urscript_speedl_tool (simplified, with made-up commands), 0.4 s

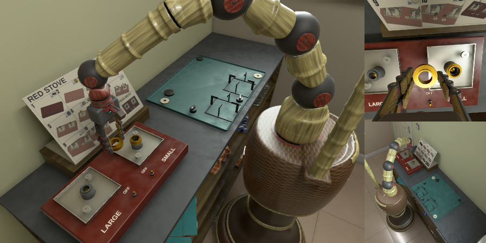R -256 640 605, 1 100 1, 54 -1 84, 56. Base. Camera 816, -1 67 74, 100 2 0

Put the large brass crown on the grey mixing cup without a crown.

speedl(in_tool([-0.024, -0.257, 0.016, 0.00, 0.00, 0.00]), a=5)
rq_move(161)
set_base([0.000, 0.000, 0.000])
